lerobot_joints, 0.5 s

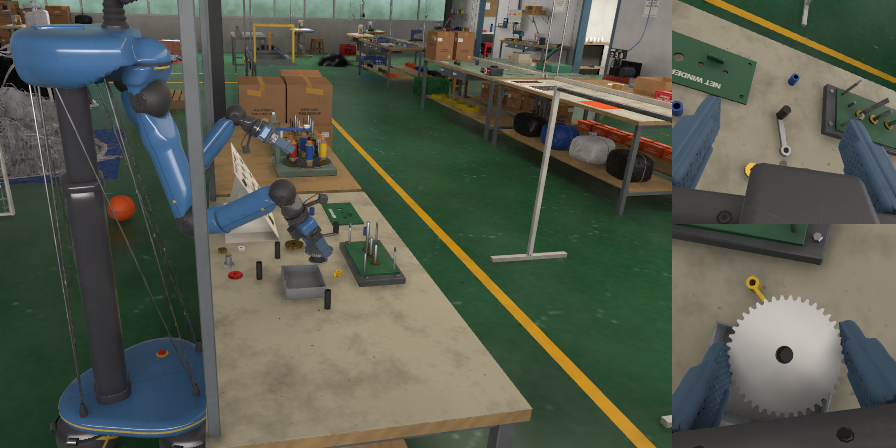R joints 46 12 108 25 -99 135, 477 -490 939, 52 7 -85, 13 -99 0, 81. L joints -23 14 126 0 -83 17, 581 4 1108, 77 -32 -54, -22 -94 25, 94. Torso joints 686. Base. Camera -159 -1866 1621, 42 83 -37, 90 -44 3
{"right_j1.pos": 46.0, "right_j2.pos": 11.6, "right_j3.pos": 108.4, "right_j4.pos": 25.5, "right_j5.pos": -98.8, "right_j6.pos": 135.2, "right_grip.pos": 87, "left_j1.pos": -23.0, "left_j2.pos": 14.4, "left_j3.pos": 126.3, "left_j4.pos": -0.2, "left_j5.pos": -83.5, "left_j6.pos": 17.5, "left_grip.pos": 100, "t1.pos": 685.9, "forward.pos": 0.0, "left.pos": 0.0, "turn_left.pos": 0.0}

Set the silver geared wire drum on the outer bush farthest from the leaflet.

{"right_j1.pos": 36.1, "right_j2.pos": 26.4, "right_j3.pos": 92.5, "right_j4.pos": 25.3, "right_j5.pos": -96.8, "right_j6.pos": 136.2, "right_grip.pos": 76, "left_j1.pos": -22.9, "left_j2.pos": 14.3, "left_j3.pos": 126.3, "left_j4.pos": -0.1, "left_j5.pos": -83.5, "left_j6.pos": 17.5, "left_grip.pos": 100, "t1.pos": 686.0, "forward.pos": 0.1, "left.pos": -0.2, "turn_left.pos": 0.0}
